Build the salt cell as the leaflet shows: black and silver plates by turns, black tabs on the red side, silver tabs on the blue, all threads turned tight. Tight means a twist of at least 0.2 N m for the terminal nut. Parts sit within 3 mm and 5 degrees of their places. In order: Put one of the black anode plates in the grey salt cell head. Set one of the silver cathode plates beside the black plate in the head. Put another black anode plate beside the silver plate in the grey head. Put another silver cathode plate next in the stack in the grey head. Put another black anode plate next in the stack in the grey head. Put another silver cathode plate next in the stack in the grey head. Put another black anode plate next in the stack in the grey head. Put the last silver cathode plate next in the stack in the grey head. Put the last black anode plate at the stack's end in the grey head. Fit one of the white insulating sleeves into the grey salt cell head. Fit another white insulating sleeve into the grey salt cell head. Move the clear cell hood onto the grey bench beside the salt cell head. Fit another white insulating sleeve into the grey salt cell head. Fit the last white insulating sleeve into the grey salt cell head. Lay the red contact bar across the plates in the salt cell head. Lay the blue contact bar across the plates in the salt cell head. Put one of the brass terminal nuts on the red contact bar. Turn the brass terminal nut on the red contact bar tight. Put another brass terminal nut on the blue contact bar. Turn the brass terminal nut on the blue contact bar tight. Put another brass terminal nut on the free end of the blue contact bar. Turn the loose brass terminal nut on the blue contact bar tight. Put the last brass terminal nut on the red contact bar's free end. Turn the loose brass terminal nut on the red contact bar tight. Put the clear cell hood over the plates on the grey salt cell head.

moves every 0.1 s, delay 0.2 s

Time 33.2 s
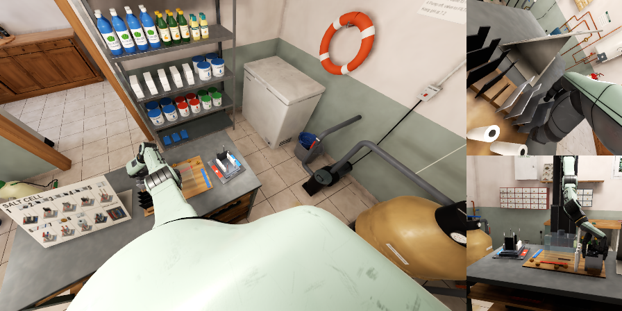C555 R357715362488596524410499457041t520513649i520594650m508553581r486550572e439628302

R500478500500505499500t500509499i501491499m500501497r500501497
R499478500500510499500t500498501i499502501m500500511r500498510
R499486500500508500500t499499501i498502501
Rt499502501i499499501
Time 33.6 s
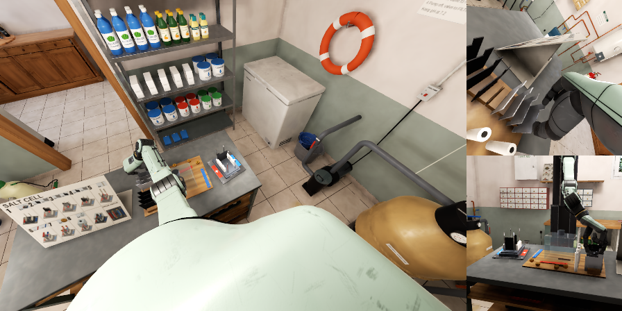C555 R357706362490596525407500462026t520523648i521583649m508553577r486551569e442636296

Rt500506500
R500500501t500507500i501495500
Rt500507500i500494500
Rt500499500i500505500
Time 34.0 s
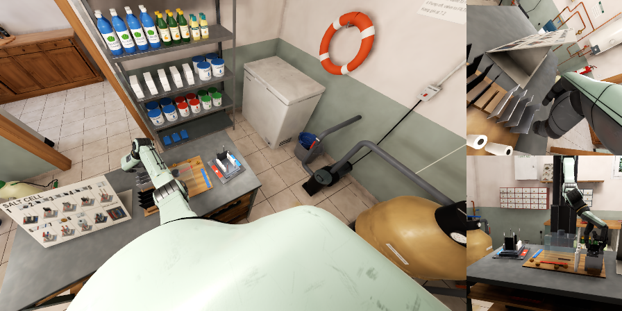C555 R357704362491596526406500467025t519524649i520584650m508552589r486548580e442637295

R500500499t500493500i499510500
Rt500489500i499513500
Rt500488500i499512500
Rt500488500i500511500
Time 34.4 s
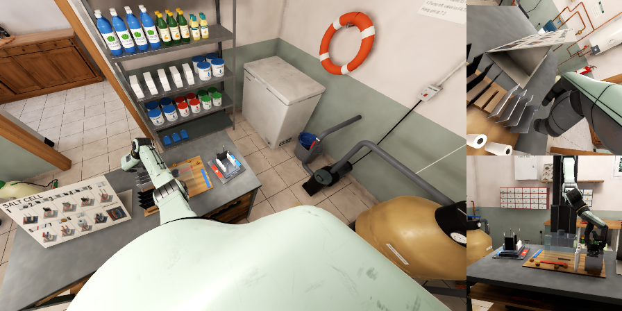C555 R357704362491596526406500467028t519524649i520589650m508553589r486548580e442637295

Rt500488500i500511500
Rt500489500i500511500
Rt500489500i500511500
Ri500508500
